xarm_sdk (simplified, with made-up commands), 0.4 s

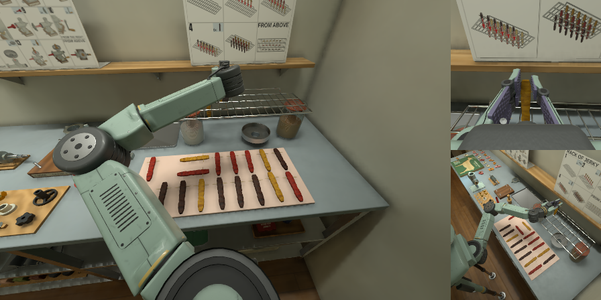R 909 -63 286, 98 3 -18, 3 -100 -1, 19. Base. Head -6 43. Camera 239 -9 476, 73 -8 -68, -11 -99 0
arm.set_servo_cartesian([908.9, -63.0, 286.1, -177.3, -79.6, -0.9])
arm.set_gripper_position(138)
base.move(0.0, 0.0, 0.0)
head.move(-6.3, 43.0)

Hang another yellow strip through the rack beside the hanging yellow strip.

arm.set_servo_cartesian([905.2, -63.2, 225.8, -178.4, -65.3, 0.2])
arm.set_gripper_position(79)
base.move(-0.1, 0.1, 0.0)
